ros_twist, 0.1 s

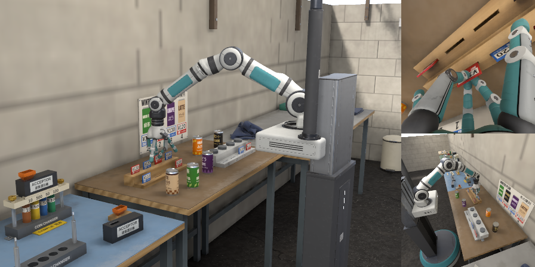R 662 246 83, 0 0 -100, 100 9 0, 2, tips 0 -8 146, 105 -34 136, 6 7 147, -6 7 147, -105 -34 136. Base. Camera -679 1888 656, 54 -81 -21, -83 -56 0

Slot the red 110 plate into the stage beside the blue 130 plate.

twist: {linear: {x: -0.016, y: -0.025, z: 0.096}, angular: {x: 0.00, y: 0.00, z: 0.00}}
gripper: {position: 0.000}
thumb: {thumb_x: 0.000, thumb_y: 0.000, thumb_z: 0.000}
index: {index_x: -0.018, index_y: 0.008, index_z: 0.010}
middle: {middle_x: 0.000, middle_y: 0.000, middle_z: 0.000}
ring: {ring_x: 0.000, ring_y: 0.000, ring_z: 0.000}
little: {little_x: 0.015, little_y: 0.005, little_z: 0.009}
cmd_vel: {linear: {x: 0.000, y: 0.000}, angular: {z: 0.00}}
